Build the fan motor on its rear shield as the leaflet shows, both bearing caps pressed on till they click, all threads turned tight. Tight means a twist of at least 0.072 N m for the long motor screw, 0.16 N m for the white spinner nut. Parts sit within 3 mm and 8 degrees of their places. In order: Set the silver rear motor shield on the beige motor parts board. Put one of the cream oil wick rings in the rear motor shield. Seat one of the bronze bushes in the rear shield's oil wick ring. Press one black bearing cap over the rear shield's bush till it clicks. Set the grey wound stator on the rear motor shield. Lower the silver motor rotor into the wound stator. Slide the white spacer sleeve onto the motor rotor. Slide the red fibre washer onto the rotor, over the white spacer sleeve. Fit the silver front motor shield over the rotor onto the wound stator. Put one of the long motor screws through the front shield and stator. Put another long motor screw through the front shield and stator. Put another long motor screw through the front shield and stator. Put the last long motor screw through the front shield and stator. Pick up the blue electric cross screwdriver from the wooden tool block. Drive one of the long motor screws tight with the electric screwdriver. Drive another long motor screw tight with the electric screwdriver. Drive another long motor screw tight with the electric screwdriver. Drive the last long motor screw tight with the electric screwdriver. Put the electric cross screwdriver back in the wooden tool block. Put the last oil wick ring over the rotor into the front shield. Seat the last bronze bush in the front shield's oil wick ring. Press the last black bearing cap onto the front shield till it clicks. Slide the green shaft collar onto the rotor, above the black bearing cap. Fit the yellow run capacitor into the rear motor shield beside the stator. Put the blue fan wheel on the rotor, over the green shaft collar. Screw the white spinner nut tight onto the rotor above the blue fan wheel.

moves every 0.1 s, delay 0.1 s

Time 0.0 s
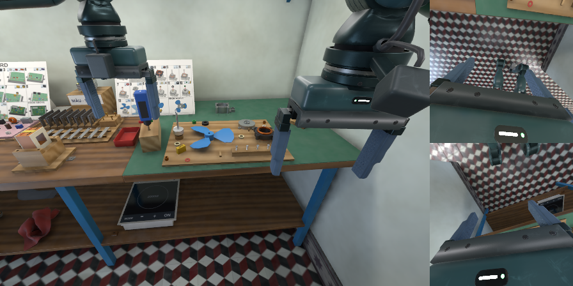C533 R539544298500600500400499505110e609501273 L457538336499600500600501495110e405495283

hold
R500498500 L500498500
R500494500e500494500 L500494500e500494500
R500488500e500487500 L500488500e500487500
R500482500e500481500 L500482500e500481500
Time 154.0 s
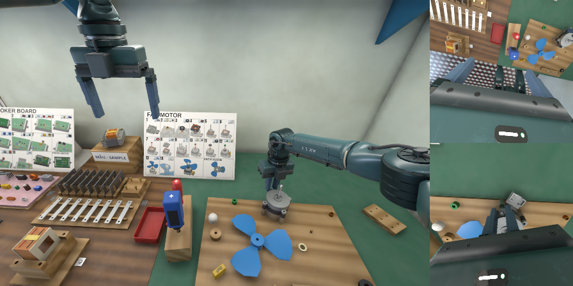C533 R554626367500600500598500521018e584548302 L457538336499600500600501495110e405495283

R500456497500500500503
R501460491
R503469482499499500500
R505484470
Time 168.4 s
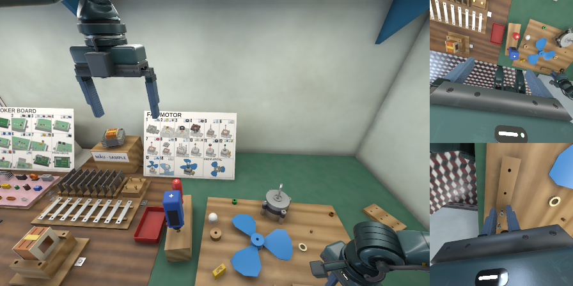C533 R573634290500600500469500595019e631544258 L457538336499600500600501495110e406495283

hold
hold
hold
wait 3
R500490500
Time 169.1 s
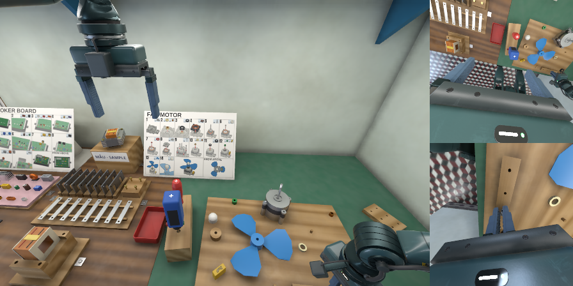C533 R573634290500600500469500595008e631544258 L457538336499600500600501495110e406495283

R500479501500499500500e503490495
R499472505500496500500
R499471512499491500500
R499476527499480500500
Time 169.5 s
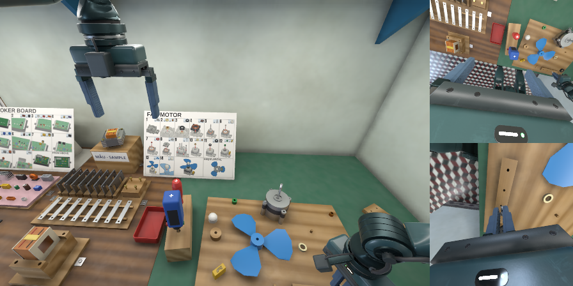C533 R573626291500600501467499594008e632541256 L457538336499600500600501495110e406495283

R500484541499470500500
R499488547500465501500
R499488548500463501500
R499488548500463500500e483491528
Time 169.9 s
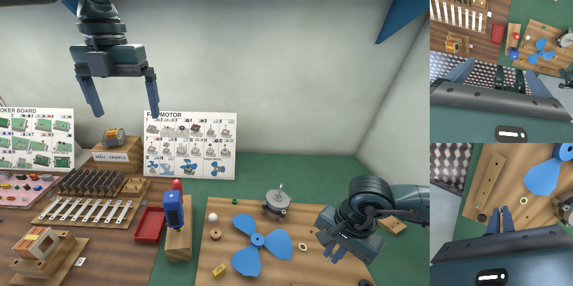C533 R573618309500600500428500570008e627537266 L457538336499600500600501495110e406495282

R499488549500463500500e481490529
R499488548500463500500e481492526
R499489547500463500500
R499489547501464500500
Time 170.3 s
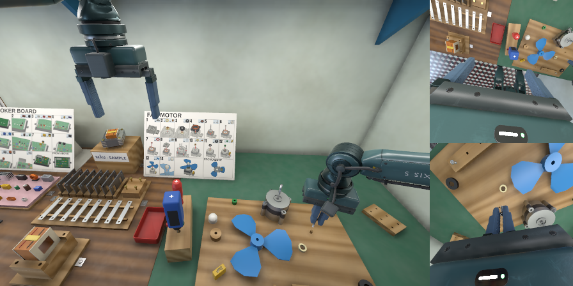C533 R573613330500600499402500522008e619534278 L457538336499600500600501495110e406495283

R499491544501466501500
R500502530500477500500
R501513514500489500500
R501514504
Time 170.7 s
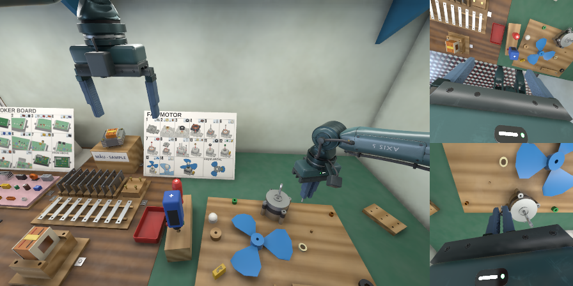C533 R572612346500600499402500482008e612536286 L457538336499600500600501495110e406495283

R501510500501499500500
R500504500
hold
R500500500
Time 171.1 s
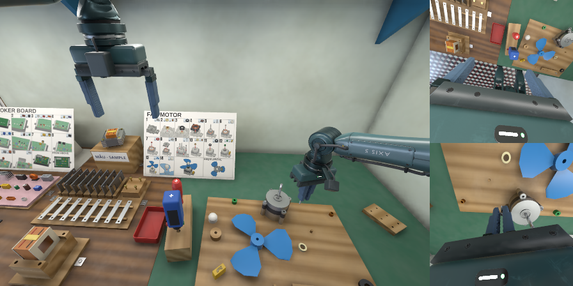C533 R572615346500600500402500480008e612537286 L457538336499600500600501495110e406495283

hold
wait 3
R492501497
R484502494
R476503492
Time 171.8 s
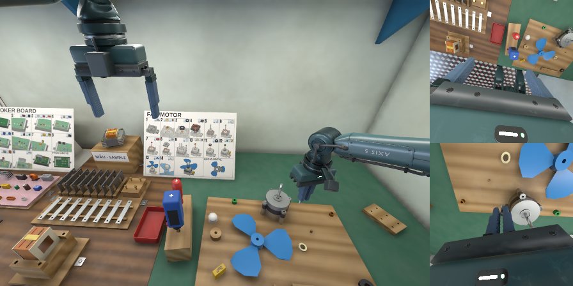C533 R571615346500600500402500480008e611537286 L457538336499600500600501495110e406495283

R472504491
R476506492e490497508
R484507494e492500507
R492506497e495501504
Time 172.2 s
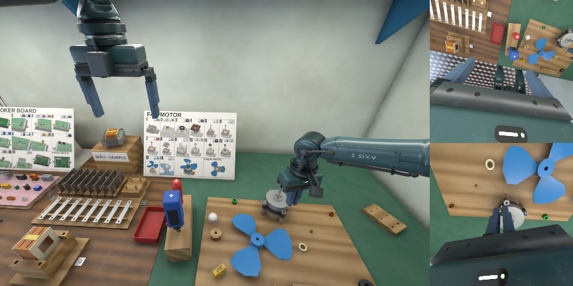C533 R561617342500600500402500480008e608537289 L457538336499600500600501495110e406495283

R498506499500500500500e498504502
R500504500e499503501
R500501501
hold
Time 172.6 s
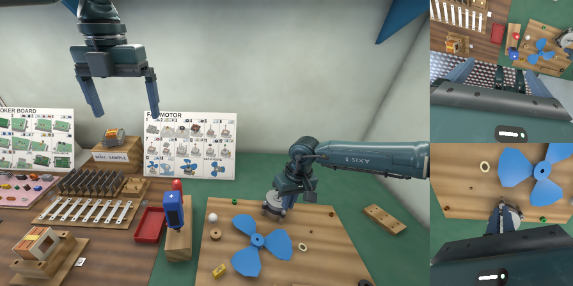C533 R559620341500600500402500480008e607538290 L457538336499600500600501495110e406495283

hold
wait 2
R500501500
R500502500
R501504500
